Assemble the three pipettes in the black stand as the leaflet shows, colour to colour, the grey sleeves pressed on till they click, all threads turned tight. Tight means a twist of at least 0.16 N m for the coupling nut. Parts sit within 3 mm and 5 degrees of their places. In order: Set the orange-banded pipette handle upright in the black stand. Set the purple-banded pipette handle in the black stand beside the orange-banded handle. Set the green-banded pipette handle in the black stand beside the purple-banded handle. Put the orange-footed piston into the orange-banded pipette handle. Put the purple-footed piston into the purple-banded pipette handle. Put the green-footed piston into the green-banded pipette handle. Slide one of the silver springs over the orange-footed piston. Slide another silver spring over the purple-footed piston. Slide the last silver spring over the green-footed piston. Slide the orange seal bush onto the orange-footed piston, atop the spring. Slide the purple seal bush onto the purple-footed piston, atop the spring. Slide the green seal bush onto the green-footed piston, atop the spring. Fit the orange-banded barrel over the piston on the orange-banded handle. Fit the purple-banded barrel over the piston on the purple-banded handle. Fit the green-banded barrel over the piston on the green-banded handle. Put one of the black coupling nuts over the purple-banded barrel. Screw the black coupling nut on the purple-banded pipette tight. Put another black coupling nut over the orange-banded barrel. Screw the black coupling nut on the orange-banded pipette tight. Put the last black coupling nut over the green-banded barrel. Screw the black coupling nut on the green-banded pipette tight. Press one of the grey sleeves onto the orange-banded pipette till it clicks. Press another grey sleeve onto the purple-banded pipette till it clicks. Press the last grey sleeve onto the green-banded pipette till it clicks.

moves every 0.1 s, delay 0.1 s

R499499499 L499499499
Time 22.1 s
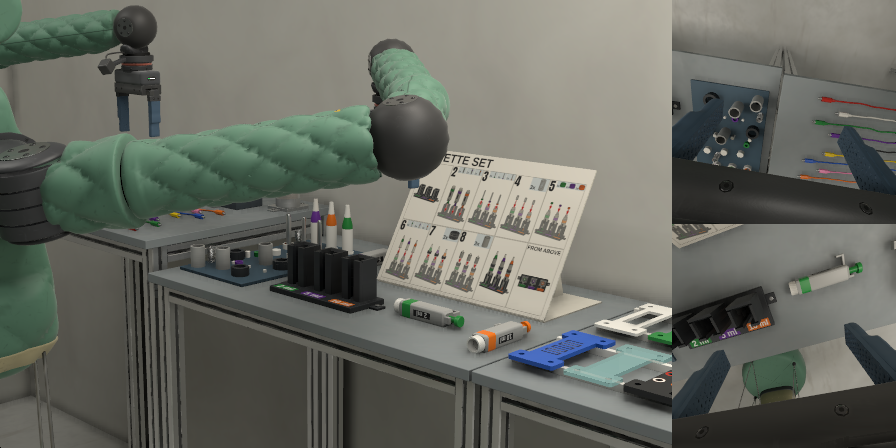C512 R527587754500600500566500425110e525548628 L398573826500600500434500575110e278536860

R499496499 L499496499
R499490499e501494506 L500490499e506492501
R499482499e501486506 L500482498e506484501
R499475499e501481506 L499475498e506479502
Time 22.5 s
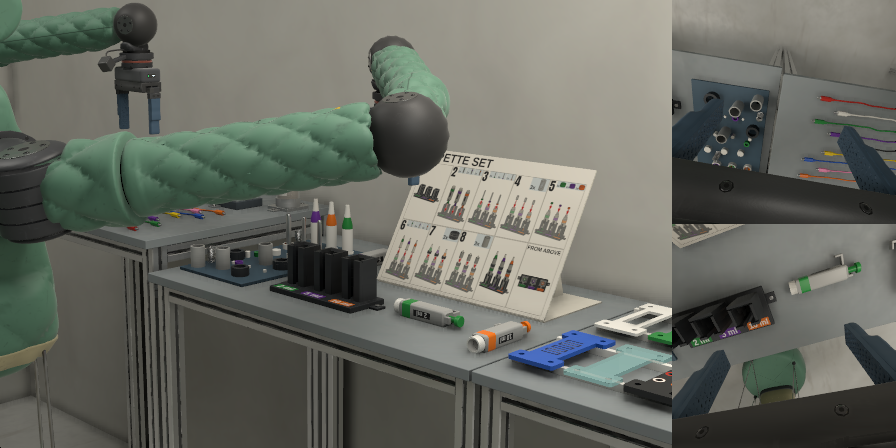C512 R527584754500600500566500425110e525547628 L398571826500600500434500575110e278536860

R499474498e501480506 L499473498e506478502
R500475498e501480506 L499475499e506478502
R500477499e501480506 L500477499e506478501
R500478499e501481506 L500478499e506479501
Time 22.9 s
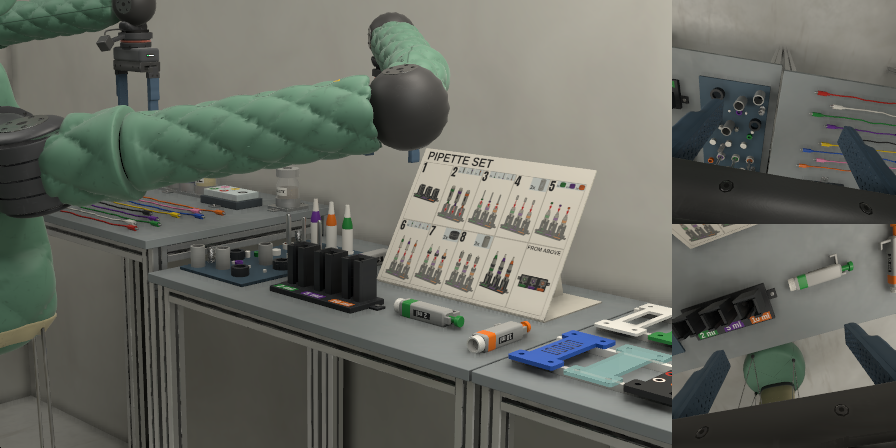C512 R527574754500600500566500425110e525538628 L398560826500600500434500575110e278526860

R499480499e501482506 L500479499e506480502
R499478499e501481506 L499478499e505479502
R499478499e501480506 L499477498e505478502
R499481499e501482506 L499481498e505479502
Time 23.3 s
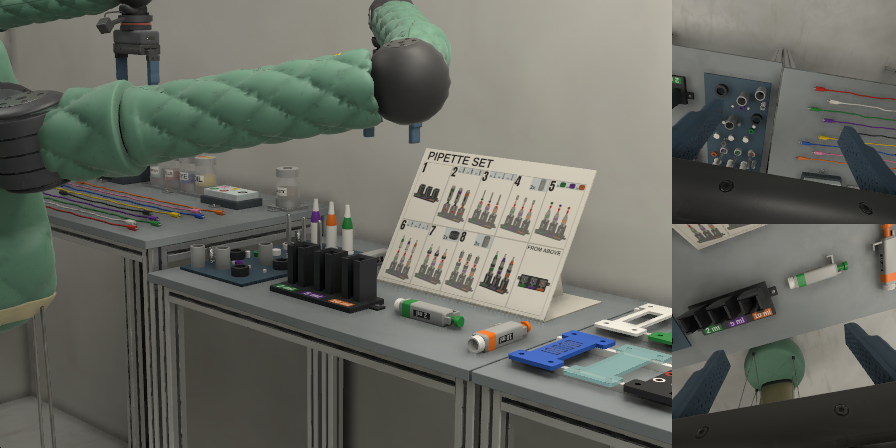C512 R527565754500600500566500425110e525529628 L398552826500600500434500575110e278517860

R500489498e501489506 L499489498e506486502
R500496499
L500499499
hold
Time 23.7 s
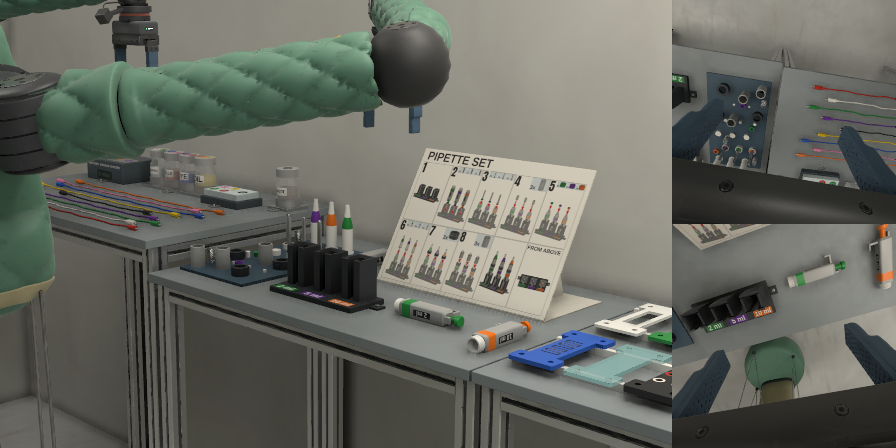C512 R526562754500600500566500425110e525523628 L398548826500600500434500575110e277511860

hold
R499496498
R499491498
R500485497500502500500
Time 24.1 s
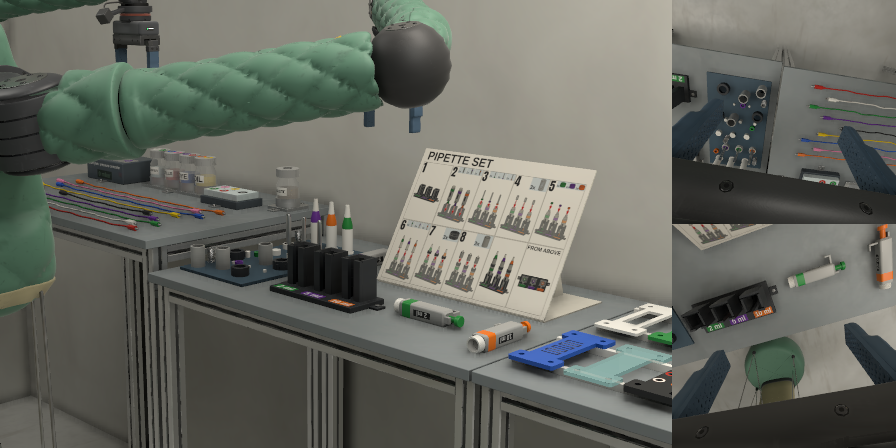C512 R527560754500600500566500425110e525523628 L398548826500600500434500575110e277512860

R502477493499508502500
R506474489498516504500
R510487484497524505500
R512506480497529506460e500505493
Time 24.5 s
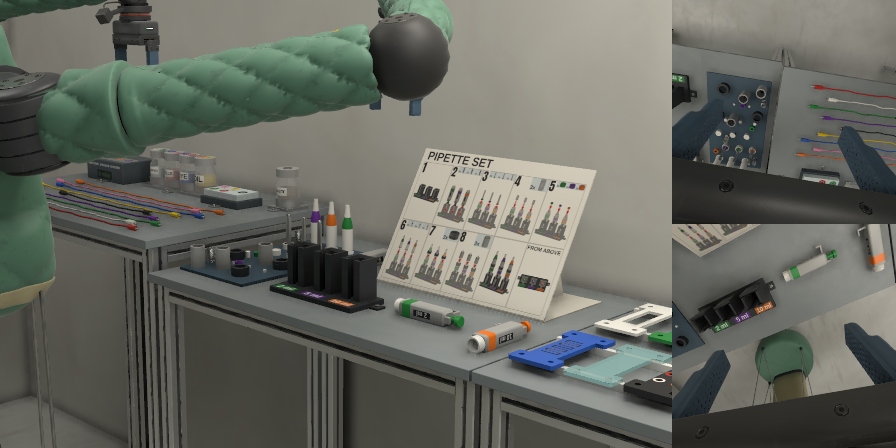C512 R528553751496600498553500415110e524521627 L398548826500600500434500575110e278511860

R513521477497532508460e500511487
R514527477498533508460e500515484
R513530478499532508468e499516481
R513531479501531508500
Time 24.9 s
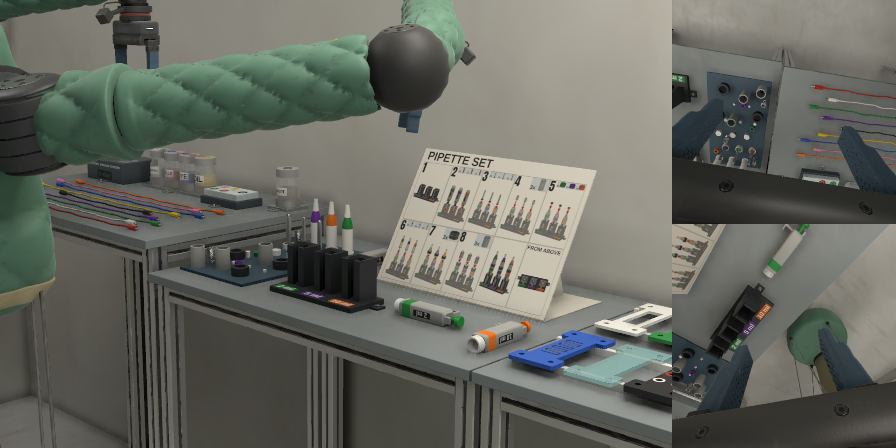C512 R535564742483599500503500400051e524525617 L398548826500600500434500575110e278512860

R513532479501532508500
R512530480502532508500
R513531480503533508500
R513531479504532508500
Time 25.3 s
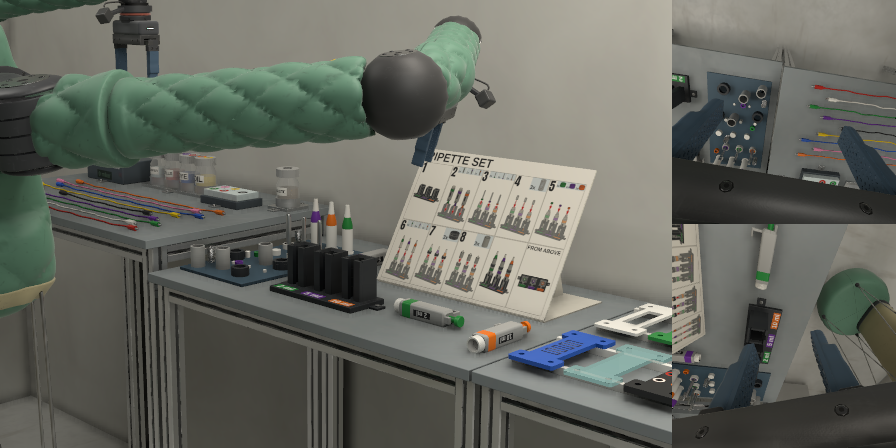C512 R540576734475596511463500407051e522532608 L398548826500600500434500575110e277512860

R513530480505532507500e491516470
R513531480506533506500e489515468
R513530480507533505500e487514467
R513531480507532504500
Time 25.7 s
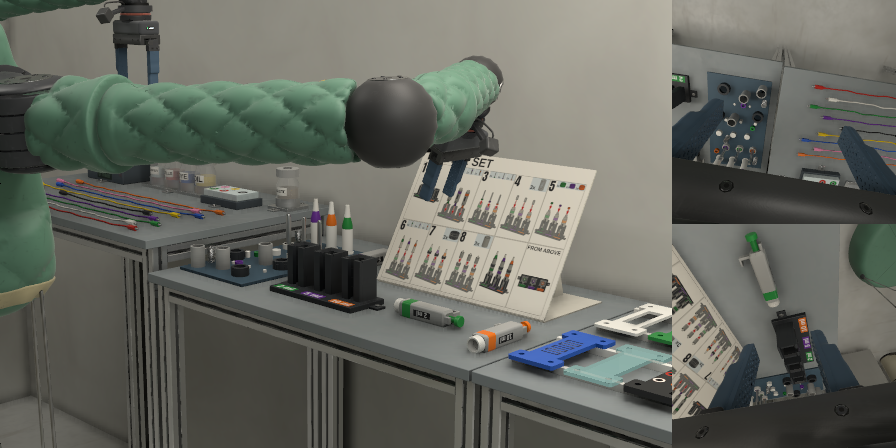C512 R546589726474592530424500435051e518539592 L398548826500600500434500575110e278511860

R514529481507531504500
R514530481508532503500
R514531480508533502500
R513530480508532501500
